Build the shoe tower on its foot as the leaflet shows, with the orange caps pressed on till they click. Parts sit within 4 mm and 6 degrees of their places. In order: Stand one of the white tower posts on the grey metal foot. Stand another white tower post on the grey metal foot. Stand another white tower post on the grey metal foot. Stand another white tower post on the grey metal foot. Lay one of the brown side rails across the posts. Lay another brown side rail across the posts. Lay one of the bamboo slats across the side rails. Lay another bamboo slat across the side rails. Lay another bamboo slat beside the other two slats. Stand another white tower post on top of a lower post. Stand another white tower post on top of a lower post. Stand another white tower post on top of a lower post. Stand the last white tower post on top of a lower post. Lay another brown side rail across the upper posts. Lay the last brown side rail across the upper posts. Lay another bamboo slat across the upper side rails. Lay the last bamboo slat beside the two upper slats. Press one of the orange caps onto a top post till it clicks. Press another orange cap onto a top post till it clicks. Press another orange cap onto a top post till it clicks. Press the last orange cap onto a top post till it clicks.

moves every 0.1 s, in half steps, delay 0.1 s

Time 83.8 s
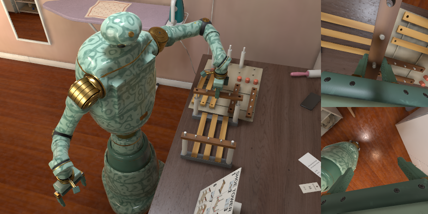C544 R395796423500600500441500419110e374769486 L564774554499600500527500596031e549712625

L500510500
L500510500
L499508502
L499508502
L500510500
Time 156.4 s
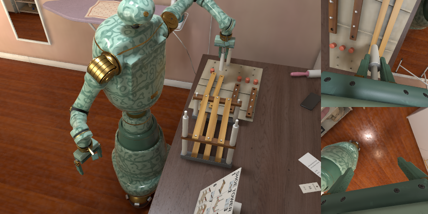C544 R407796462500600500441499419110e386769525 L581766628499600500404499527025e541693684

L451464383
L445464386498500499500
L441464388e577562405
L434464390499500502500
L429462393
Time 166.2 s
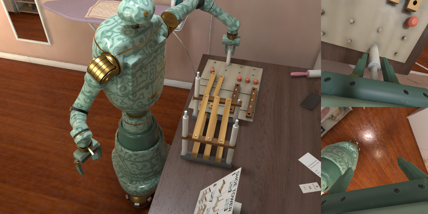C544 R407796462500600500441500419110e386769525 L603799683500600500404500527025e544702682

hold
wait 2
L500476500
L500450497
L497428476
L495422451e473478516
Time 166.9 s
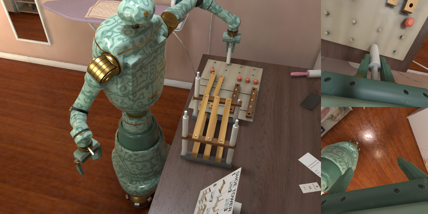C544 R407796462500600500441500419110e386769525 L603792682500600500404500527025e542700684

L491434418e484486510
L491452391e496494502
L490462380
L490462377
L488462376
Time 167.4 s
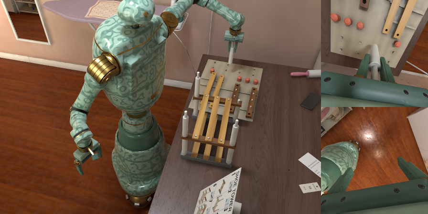C544 R407796462500600500441499419110e386769525 L601776657500600500404500527025e539696685

L488464376
L488464376
L488464376
L489464379
L489462379
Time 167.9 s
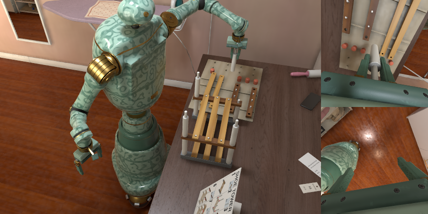C544 R407796462500600500441499419110e386769525 L598766624499600500404499527025e549702679

L489462379
L489462379e561524423
L489462379
L490462380
L489464379
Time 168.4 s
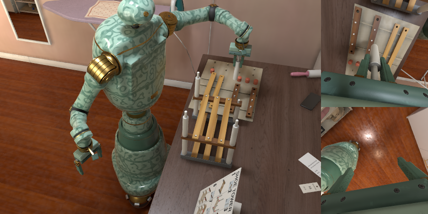C544 R407796462500600500441499419110e386769525 L595757594499600500404499528025e565709659

L489462379
L489462379
L487464380
L489476387
L490488399
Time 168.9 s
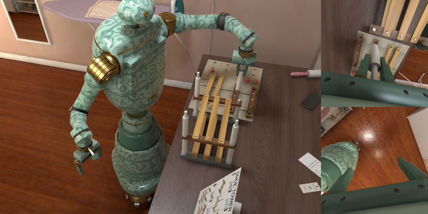C544 R407796462500600500441499419110e386769525 L592746558499600501404499528025e576707630

L493498423
L495502448
L498504475
L500502494
L499500502
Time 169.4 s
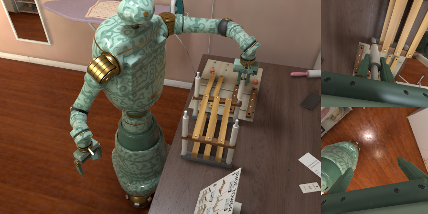C544 R407796462500600500441500419110e386769525 L590746542499600500404499528025e577706612

hold
hold
hold
L500500503
hold
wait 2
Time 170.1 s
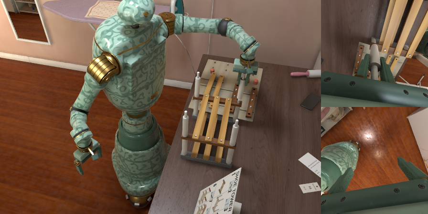C544 R407796462500600500441500419110e386769525 L590746542499600500404499528025e577706612

L500500503
L500504506
L502506507
L502508507
L499508507498500499500
L499508507
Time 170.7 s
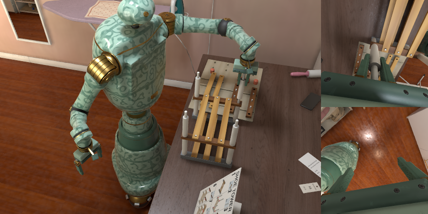C544 R407796462500600500441500419110e386769525 L591748544499600500404499528025e577707613

L502508507
L502506507
L502506507
L502508507
L500510506
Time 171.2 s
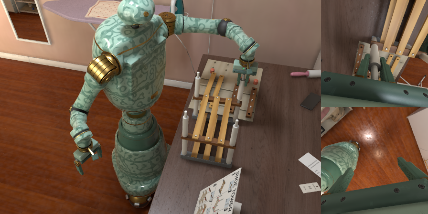C544 R407796462500600500441500419110e386769525 L591750546500600499404500528025e577709616

L500510503
L499508502
L499508502
L500510500
L500510500
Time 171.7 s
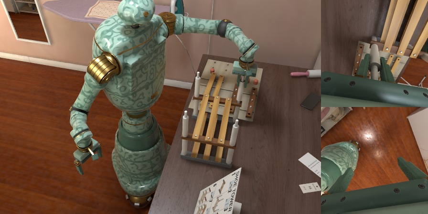C544 R407796462500600500441500419110e386769525 L591753546500600499404500528025e577710617

L500510500
L499510502
L499510502
L500510500
L500510500
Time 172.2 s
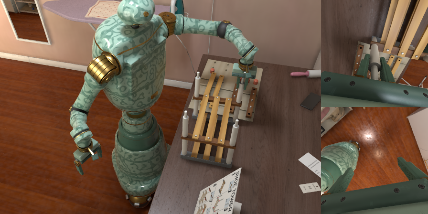C544 R407796462500600500441500419110e386769525 L591756546500600499404500528025e576712617

L500510500
L499508502
hold
L500500500
L500500500
hold
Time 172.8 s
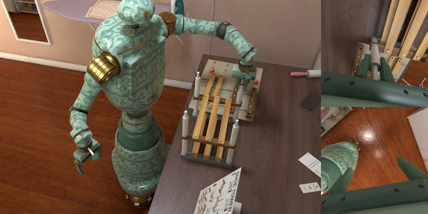C544 R407796462500600500441500419110e386769525 L591758546500600499404500528025e576714617

L500500500500500500520
hold
hold
hold
L499486502
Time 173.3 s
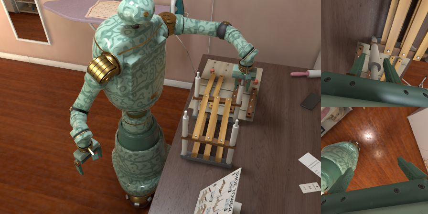C544 R407796462500600500441500419110e386769525 L591758546499600499404500528045e576714617

L499464502
L500436503
L503412505
L517422520
L539464547500502500500e501488530
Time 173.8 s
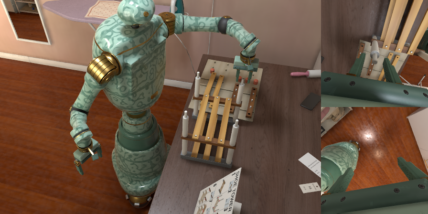C544 R407796462500600500441500419110e386769525 L592743547500600499404500528045e577705617

L551520563
L548570563502502501500
L544596556500504500500
L543602554
L543602554501502498500
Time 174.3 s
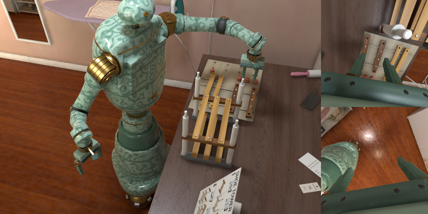C544 R407796462500600500441500419110e386769525 L605756562499600499405499530045e576712627

L544604556501502498500
L545604555501502498497
L543604554
L540600551498502499500
L537592548498504499500
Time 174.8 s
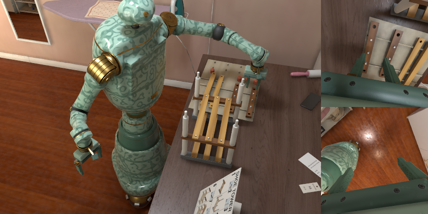C544 R407796462500600500441500419110e386769525 L617784577499600500405499532042e572726633

L533574539
L523554528
L514532515
L506512505
hold
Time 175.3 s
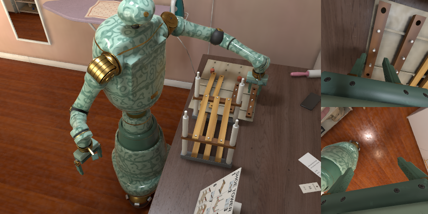C544 R407796462500600500441500419110e386769525 L623800585499600499406499533042e570732633

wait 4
L498500499
hold
hold
L500498500
hold
L500502500
L498518499
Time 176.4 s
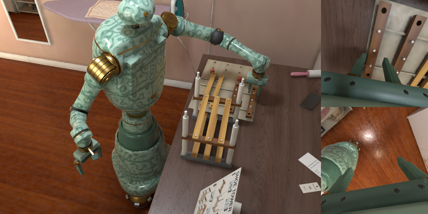C544 R407796462500600500441500419110e386769525 L623800585500600499406500533042e570732633

L498536499
L500546497
L500546497
L500538500
L500532500
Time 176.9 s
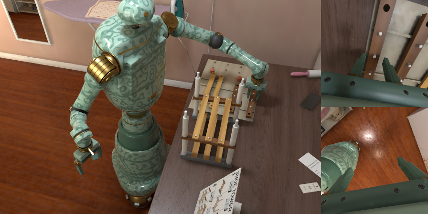C544 R407796462500600500441500419110e386769525 L623810584499600499406499533042e569736629

L500530500500502500500
L500530500
L499528502
L498524499
L500514500
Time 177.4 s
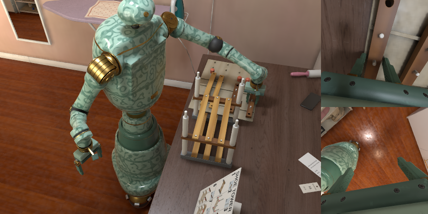C544 R407796462500600500441500419110e386769525 L623818585499600499406499534042e567740625

hold
hold
L499498502500500500460
L499498502500500500460
L500500500500500500469
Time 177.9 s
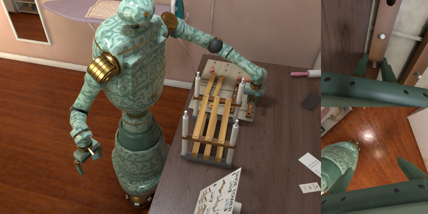C544 R407796462500600500441500419110e386769525 L623819585499600499406499534031e567740624

hold
hold
hold
L498476499
L498448496
L497422482500506500500
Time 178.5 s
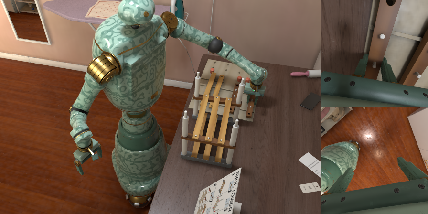C544 R407796462500600500441500419110e386769525 L623818584499600499406500534031e567740625

L494406461500512500500
L493398441500518500500
L489398427500522500500
L485398423502524501500
L483396425502526501500
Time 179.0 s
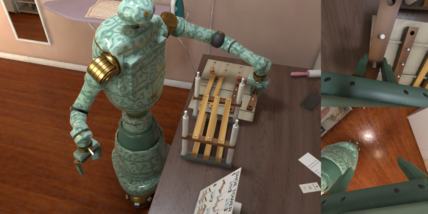C544 R407796462500600500441500419110e386769525 L621794572500600499411501545031e571732625

L481396425499526502500
L478398425499524502500
L476398424500524500500
L472404423500526500500
L464424413500530500500
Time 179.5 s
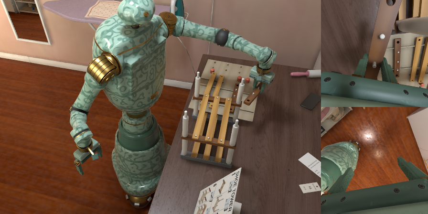C544 R407796462500600500441499419110e386769525 L616766552500600499424500565031e575720611

L453444401500534500500
L443458395500538500500
L436466397500538500500
L428468400498538499500
L421468405498540499500
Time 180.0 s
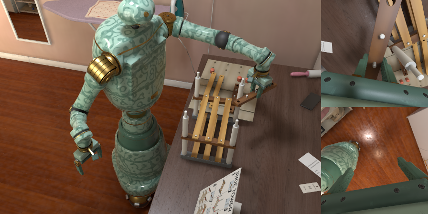C544 R407796462500600500441500419110e386769525 L602751526499600500449499586031e571711589

L416468411498540499500
L410468417500538500500
L405468423500538500500
L401468428500538500500
L399468433500538500500
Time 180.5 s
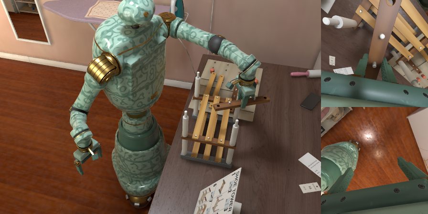C544 R407796462500600500441499419110e386769525 L579743502500600500484500599031e560706569

L395470441499538502500
L397480448497536500500
L406490456498532499500
L427500468500524500500
L450504481500516500500
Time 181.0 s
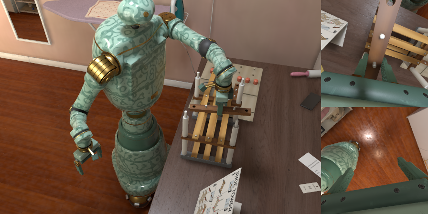C544 R407796462500600500441500419110e386769525 L552737486500600500519500598031e546702556

L475502492499510502500
hold
hold
L500500500
hold
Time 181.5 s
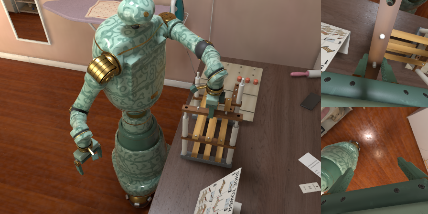C544 R407796462500600500441500419110e386769525 L545737483500600499527501596031e543702554

hold
L499502504
L498506506
L498510506503500500500
L497510503
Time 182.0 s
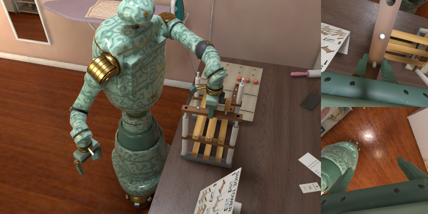C544 R407796462500600500441500419110e386769525 L545738484500600499527501596031e543703554

L499510502
L500508500
L502510501
L499510502
L499510502
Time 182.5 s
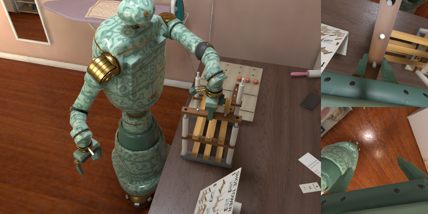C544 R407796462500600500441500419110e386769525 L544741484500600501527500596031e543705554

L500510500
L500510500
L500510500
L500510503
L499510502
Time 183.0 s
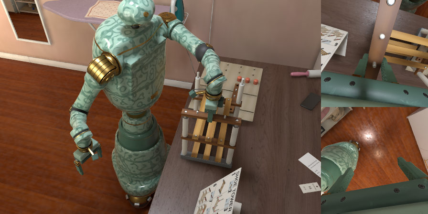C544 R407796462500600500441500419110e386769525 L544744484500600501527500596031e543707554

L500510500
L500508500
L499508502
L499510502
L500510500
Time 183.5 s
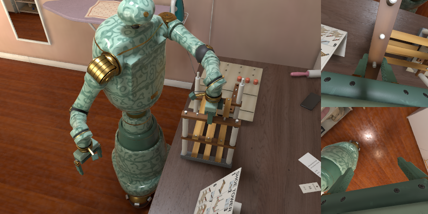C544 R407796462500600500441500419110e386769525 L544747484500600500527500596031e544709555

L500510500
hold
hold
L502500501500500500511
hold
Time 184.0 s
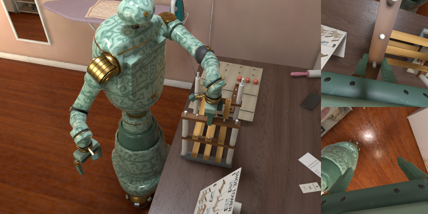C544 R407796462500600500441500419110e386769525 L544749484499600500527500596031e544710555

hold
hold
L499496502
L499474502
L502452507498496499500
L510444538497486500500
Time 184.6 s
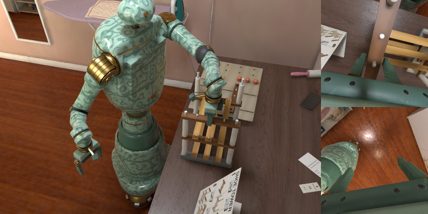C544 R407796462500600500441500419110e386769525 L544747484499600501527500596042e544709555

L518454574499474502500
L527492603502464501500
L529528616502460501500
L531548620503458503500
L532550618503458503500
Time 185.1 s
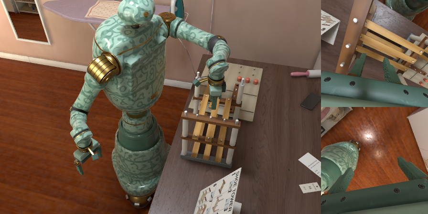C544 R407796462500600500441500419110e386769525 L550742504500600499502501600042e563707573

L534552620503458503500
L537552619502458501500
L541552618502458501500e524534622
L544552615502458501500
L546554614503458503500
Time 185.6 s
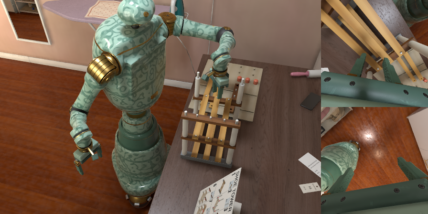C544 R407796462500600500441500419110e386769525 L560755536500600499463501593042e575715606

L548554613503458503500
L550560607502460501500
L551568600500462500500
L553574594500464500500
L556576591502464501500
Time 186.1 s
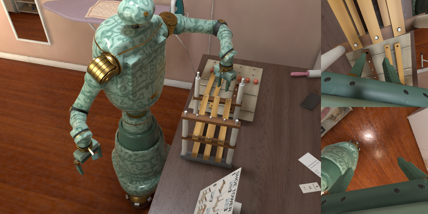C544 R407796462500600500441500419110e386769525 L573772565499600499430500572042e572721638

L563576586500464500500
L564574582501464498500
L565570575501466498500
L563564565500470500500
L552550547500478500500
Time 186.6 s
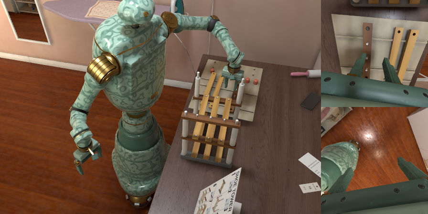C544 R407796462500600500441500419110e386769525 L590792588499600499411499545042e565724655

L536532529498484499500
L518516513
hold
hold
hold
